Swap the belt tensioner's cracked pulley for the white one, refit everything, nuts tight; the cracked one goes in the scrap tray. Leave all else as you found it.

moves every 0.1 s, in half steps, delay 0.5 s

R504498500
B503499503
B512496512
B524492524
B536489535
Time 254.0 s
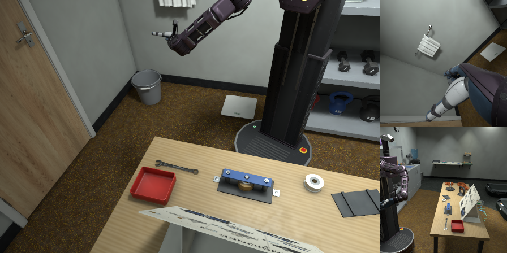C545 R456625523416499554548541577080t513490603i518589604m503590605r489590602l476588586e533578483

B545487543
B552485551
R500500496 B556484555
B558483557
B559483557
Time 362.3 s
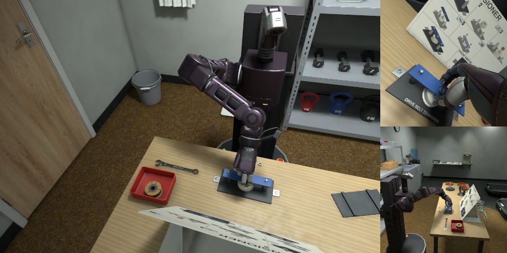C545 R531679367500600500468500405027t512519604i520559605m505559605r492535547l482535543e492618436

Rt500499500i500499500m500499500
Rt500498500i500502500m500502500
Rt500496500i500504500m500504500
Rt500495500i500507500m500507500r500500501l500500501
Rr500498503l501498502
R502500501t500498500i500503500m500503500r500499505l500499504
Rr500499503l500499503
R502492501r500500502
R502480501r500500502l500500503
R510472511
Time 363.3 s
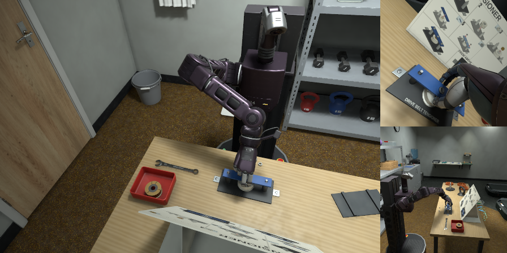C545 R531679367500600500468500405039t512513604i520565606m505566606r492535548l482534544e492618436

R522476530497496501500r500500502
R529484541495494501500r500500502
R531492542495494501500
R525496532497496501500l501500501e506482513
Rr500500501
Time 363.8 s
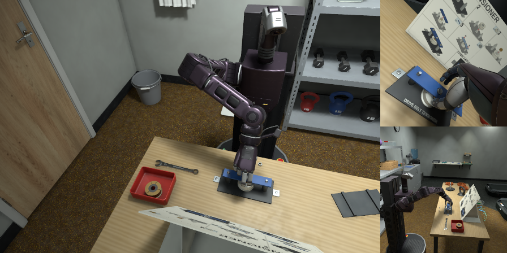C545 R532676367500600500468500405040t512513604i520566606m505566606r492534553l482533549e492616437

R504500505
hold
hold
hold
Rt500499500i499501500m500499499
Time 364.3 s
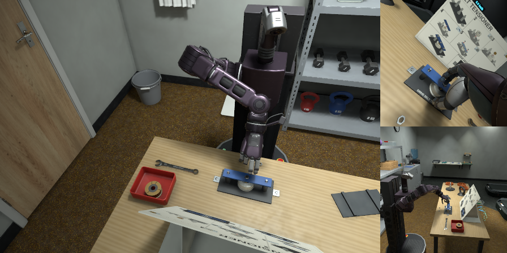C545 R538673375499600496472496404040t512513604i520566606m505566606r492534555l482533550e493612440

Rt500494501i498507501m499491496
Rt501486501i496515501m499478483
Rt500480500i495520499m499473467
Rt501482498i495515497m500481464
Ri498508498m500492476
Ri498504499m501498489
Rm501500496
hold
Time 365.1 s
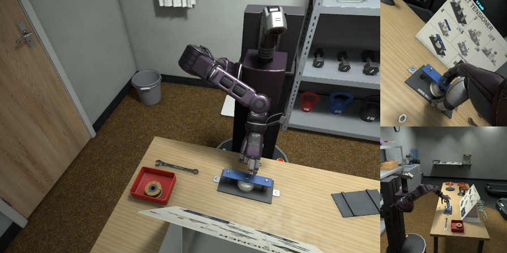C545 R537674375499600497472496404047t512504606i517577607m505550595r492534555l483533550e493612440

R511506516t500508501i499492500m500500499
R526520542t499512497i499488494
R536536557t500513494i500487491
R538552556t500512488i500489487
R535560542500500500500t501511489i501490491
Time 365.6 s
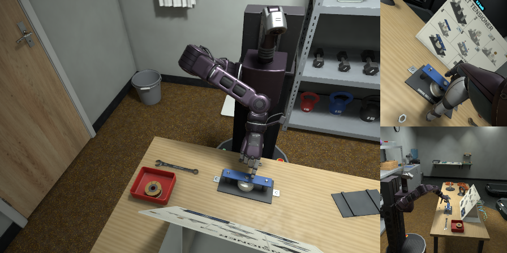C545 R537674375499600497472496404060t513489603i513588604m505537563r492534555l483533550e493612440

R526558523t501511492i501490495
R517542510500498500500t500511497i501491499
R508520502t500507499i500495500
Ri500495500
R502500501t500500499
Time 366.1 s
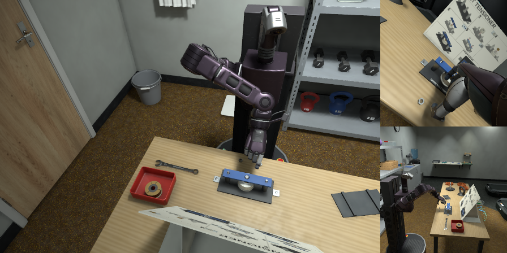C545 R544682386499600496472496404034t513506596i513570594m505537563r492534555l483533550e497612438

Ri500498500
Rt500501500
Rt500499500i500499500
Rt501503500i501496499m500500499r500500499l500500499
Rt500501500i500499500r499500500l500499500
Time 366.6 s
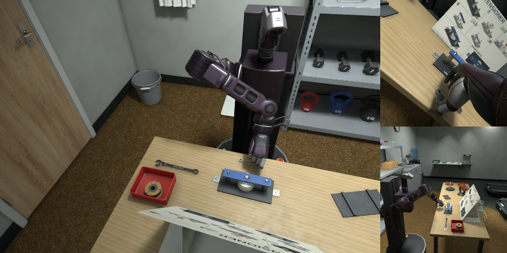C545 R547690388499600496473496404017t514518591i514559591m505537563r492534555l483533550e498614435

R502504501t501506499i501496498m500500498r500500499l500500499e504496500
R501514503500502500500t500502500i499502500m500500501r500500501l500500501
R500522504m500500501
R501522503i499503501
R502514501
R502506501
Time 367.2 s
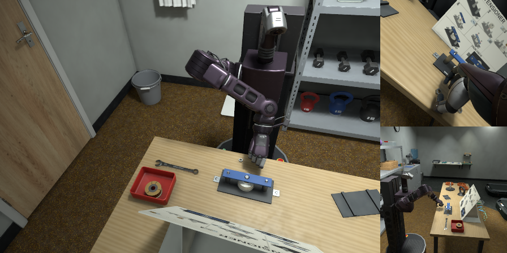C545 R547690388499600496473496404014t514520590i515556591m505536562r492534555l482533550e499614435

R502502501
hold
hold
Rt500499501
hold
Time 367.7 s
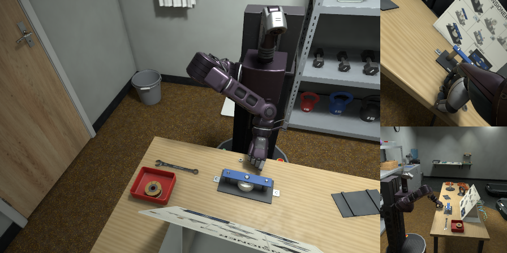C545 R547694388499600496472496404013t514521590i514558591m505536562r492534556l482533551e500616433

hold
Rt501504500i501495500
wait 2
Rt500503500i500495500
hold
Rt499497500i500495500
Ri501495500
Rt500499500i500499500l500500499
Rt501504499i501498498m500500499r500500498
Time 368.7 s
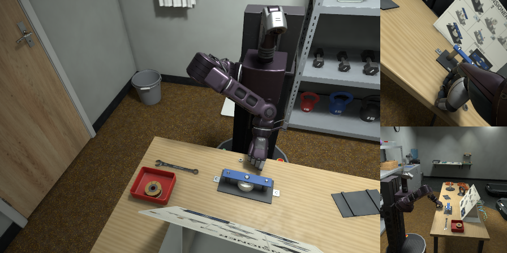C545 R547694389499600496472496404007t515525590i515553591m505536562r492534556l482533551e499616433

Rt501506499i500497498m500500497l500500498
Rr500500497l501500498
Rt500505499i500496499m500500497l501500498
R500494500i501495498m500500497r500500498l501500498
R500486500r500500498l500500498
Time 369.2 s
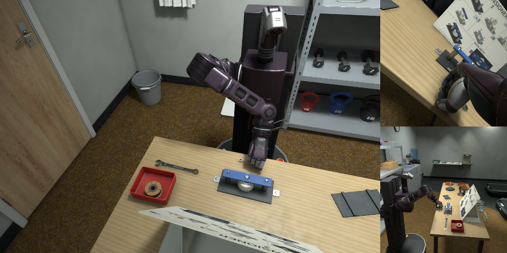C545 R547694388499600496472496404006t514524590i516548591m505536562r492534556l482533550e499616433

R502470497t500505498m500500497r500500498l500500498
R502452492500502500500r500500498l500500498
R501442479
R499446464m500500498r500500498l500500498
R498456450500502500500
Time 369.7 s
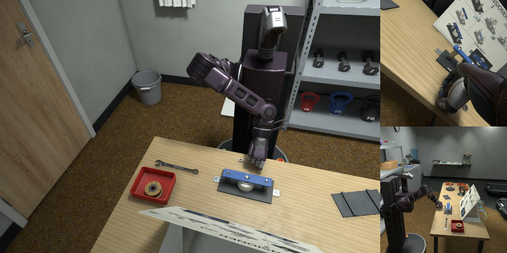C545 R547693388499600496472496404003t514526590i515548591m505537558r492534552l483533547e499615434

R498468438
R497480435499502502500m500501498r500501498l500501499
R497486432e520514482
R497490435
R499492441498502499500
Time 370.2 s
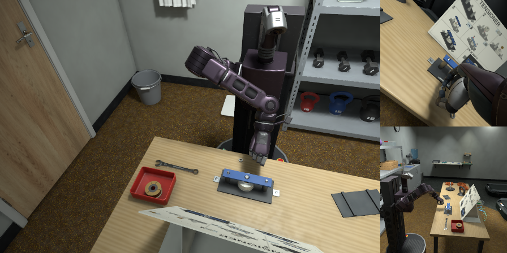C545 R547681383499600496471496404003t514526590i516548592m505537555r492534550l482533545e499612437

R499496460r499501499l500501499
R500498481
R500498496499500502500
hold
hold
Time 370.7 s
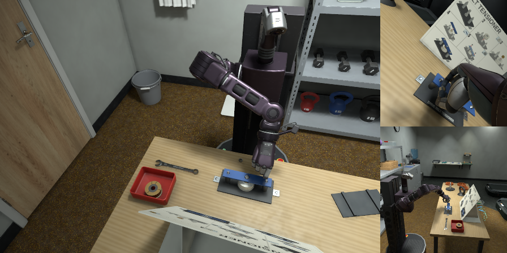C545 R545677365499600496469496405004t514526590i516548592m505538553r492534548l482534543e503616432

hold
hold
hold
R504502505496500500500
R506506506494500499500
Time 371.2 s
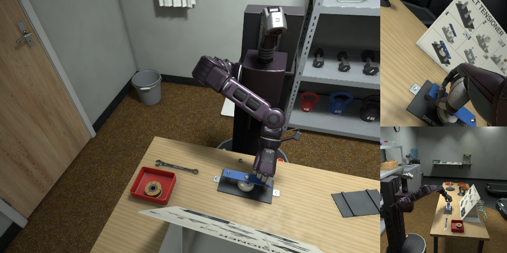C545 R545676361499600496469496405004t514526590i516548592m505538552r491535547l482535542e504617431

R502510504
R501512503
hold
hold
R502502501
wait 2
